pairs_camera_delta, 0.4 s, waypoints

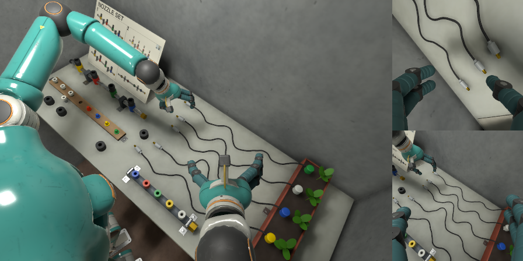R 63 74 505, 12 -36 93, 99 -6 -14, 126, tips 0 -75 146, 12 74 147, -12 74 147. L -56 -93 893, 38 34 86, -92 26 30, 70, tips 0 49 146, 12 -39 147, -12 -39 147. Base. Camera 850, 7 -54 -84

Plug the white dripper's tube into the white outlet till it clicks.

R: position x=+0 y=+0 z=+0 | L: position x=+2 y=+6 z=+37 rotation rx=-4.2 ry=-14.4 rz=-9.1 grip=-27 thumb thumb_x=+0 thumb_y=-16 thumb_z=+0 index index_x=+0 index_y=+13 index_z=+0 middle middle_x=+0 middle_y=+13 middle_z=+0
